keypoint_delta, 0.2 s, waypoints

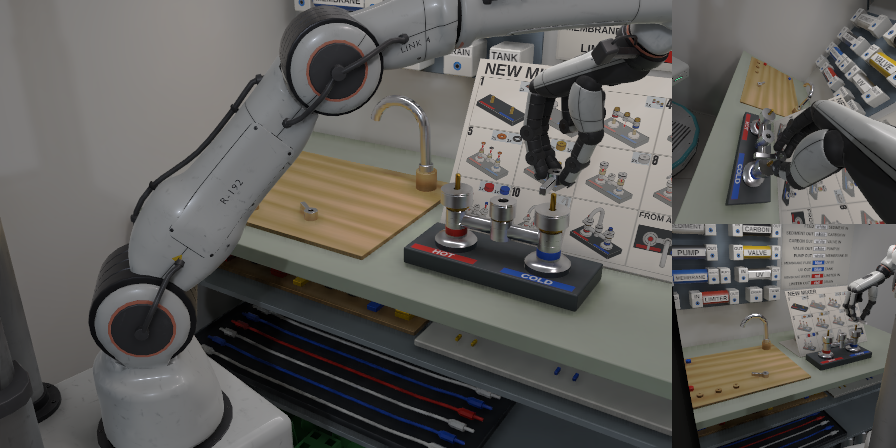R 291 400 986, -4 100 3, -52 -5 85, 13, tips 21 48 176, 34 83 177, 9 82 177, -14 61 79, -31 60 72. Base. Camera 587, -2 43 90, 100 4 0

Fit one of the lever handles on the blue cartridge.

R499509499495499513509500491t500514496i499493497m500493497r500500500l501499500
